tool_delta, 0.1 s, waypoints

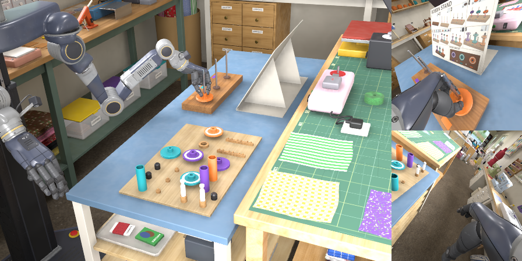R -402 636 918, 0 100 0, 85 0 -53, 96, tips 15 -12 123, 21 106 124, 4 106 125, -13 107 122, -28 104 102. L -3 745 1667, 20 95 -25, -82 2 -57, 6, tips 14 -32 124, 16 -61 125, 7 -45 62, -10 -43 56, -22 -42 51. Base. Camera 808, -2 48 88, 100 5 0

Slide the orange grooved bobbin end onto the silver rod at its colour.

R500500500500500500500 L500499499500500500502t500503500i500499500m500501501r500500500l500500500 B500499500
